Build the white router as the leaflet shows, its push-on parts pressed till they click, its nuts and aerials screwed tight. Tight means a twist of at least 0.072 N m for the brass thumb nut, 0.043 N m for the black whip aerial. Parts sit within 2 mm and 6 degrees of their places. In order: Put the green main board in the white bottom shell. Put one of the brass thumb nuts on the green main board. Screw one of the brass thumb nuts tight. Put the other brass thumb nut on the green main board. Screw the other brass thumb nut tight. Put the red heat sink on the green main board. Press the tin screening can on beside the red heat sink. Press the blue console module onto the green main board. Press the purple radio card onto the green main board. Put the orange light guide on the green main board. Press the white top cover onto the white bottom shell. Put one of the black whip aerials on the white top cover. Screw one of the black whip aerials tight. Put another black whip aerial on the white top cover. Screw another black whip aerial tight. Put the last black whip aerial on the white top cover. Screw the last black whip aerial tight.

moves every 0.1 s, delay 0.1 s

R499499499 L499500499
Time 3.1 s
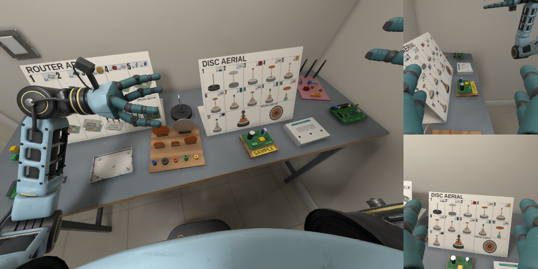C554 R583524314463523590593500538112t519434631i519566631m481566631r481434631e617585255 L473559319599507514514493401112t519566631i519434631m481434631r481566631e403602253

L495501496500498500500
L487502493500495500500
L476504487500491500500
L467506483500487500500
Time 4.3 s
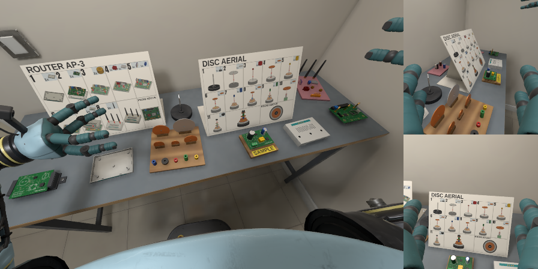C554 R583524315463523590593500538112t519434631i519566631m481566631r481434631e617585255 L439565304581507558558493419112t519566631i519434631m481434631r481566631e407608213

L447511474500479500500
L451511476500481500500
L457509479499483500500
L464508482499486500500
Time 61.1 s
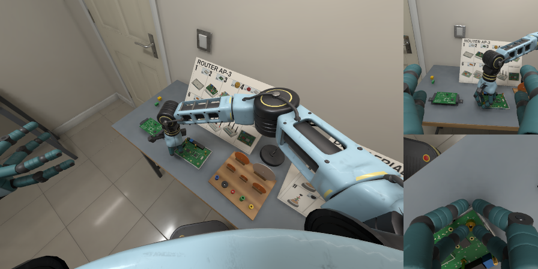C554 R472643331493600496445500584003t519490631i519510631m481510631r481490631e545564311 L416570293560507580580493440112t519566631i519434631m481434631r481566631e421610200

R505504495
R503503498
R502503499500495500500
hold
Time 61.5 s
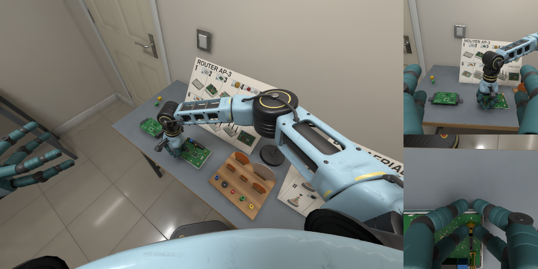C554 R473643330496600493418500557003t519490631i519510631m481510631r481491631e544565311 L416570293560507580580493440112t519566631i519434631m481434631r481566631e421610200

hold
hold
R499502502500525500500
R496502505500549500500
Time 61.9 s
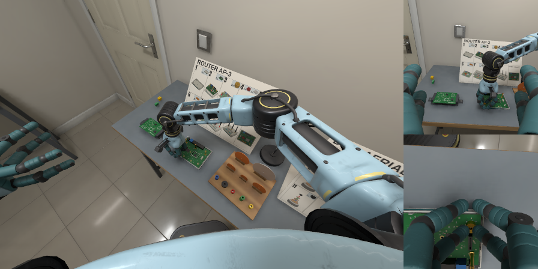C554 R473644330496600493417500556003t519490631i519510631m481510631r481490631e544565311 L416570294560507580580493440112t519566631i519434631m481434631r481566631e421610200

R495502508500569501500m500500501e500498500
R496502510500577501500
R498502511500580501500
R500502511500581501500
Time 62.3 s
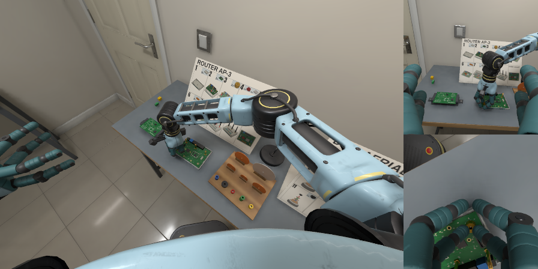C554 R471644333493600498470500596003t519490631i519510631m481509631r481490631e544564311 L416570294560507580580493440112t519566631i519434631m481434631r481566631e421610200

R503502511500582501500
R505502511501582501500
R508502509501582500500m500501500
R510502508501582500500
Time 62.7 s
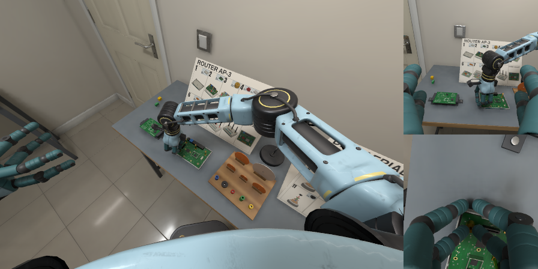C554 R471644336493600504553500585003t519490631i519510631m481509631r481490631e544564311 L416570294560507580580493440112t519566631i519434631m481434631r481566631e421610200

R511502506501582500500
R512502504501582500500
R513502501501582500500
R513502499501582500500
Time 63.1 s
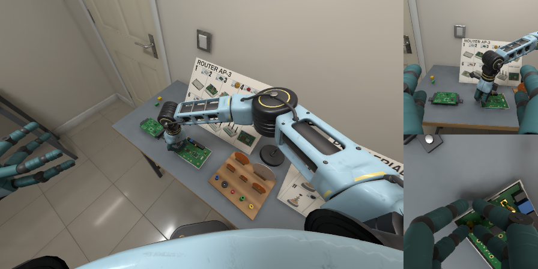C554 R475644338499600508599500515003t519490631i519510631m481510631r481490631e544564311 L416570294560507580580493440112t519566631i519434631m481434631r481566631e421610200

R513502496501582500500
R512502494501581500500
R511502492500581500500e500502500
R509502490500582500500e499502500
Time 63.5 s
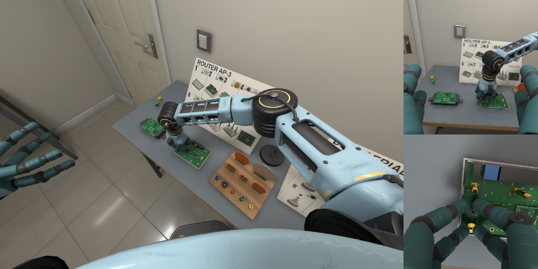C554 R478644337505600506576500435003t519490631i519510631m481510631r481491631e545565311 L416570294560507580580493440112t519566631i519434631m481434631r481566631e421610200

R506502489500582499500
R504502488500582499500m500499501
R501502488500582499500
R499502488500582499500m500499500
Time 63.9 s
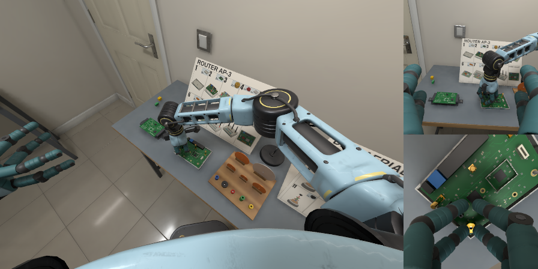C554 R480644334508600500501500400003t519490631i519510631m481510631r481490631e545565311 L416570294560507580580493440112t519566631i519434631m481434631r481566631e421610200

R497502489500582499500
R495502490499582499500
R493502492499582500500
R492502494499578500500
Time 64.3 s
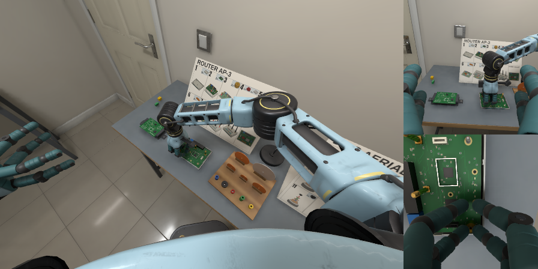C554 R478644331505600494425500434003t519490631i519510631m481510631r481490631e545567311 L416570294560507580580493440112t519566631i519434631m481434631r481566631e421610200

R494499496500558500500
R497497498500531500500
R503496500500492500500
R507497501500459500500
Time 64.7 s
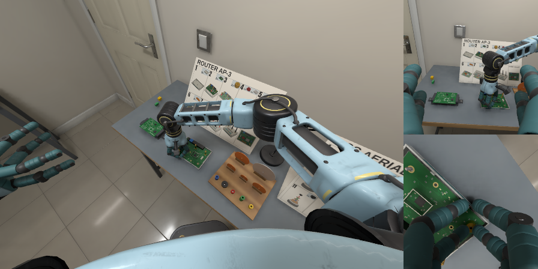C554 R476643329501600492401500485003t519490631i519510631m481510631r481490631e545567311 L416570294560507580580493440112t519566631i519434631m481434631r481566631e421610200

R510498503500436500500
R510499505500426500500
R509499507500422500500
R507499509500420500500
